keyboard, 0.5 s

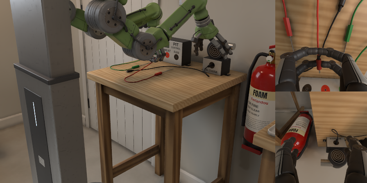R 321 313 1284, 38 88 28, -67 6 74, 126, tips 18 -74 147, 18 74 147, -18 74 147, -18 -74 147. L 77 418 1524, 0 100 0, -72 0 70, 0, tips 18 -4 127, 18 -13 127, -18 -16 129, -18 6 127. Base. Camera 454, 0 36 93, 100 1 0

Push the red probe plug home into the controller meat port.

L> d28 f2 w59 e3 index 0 1 -1 ring 0 -1 -1
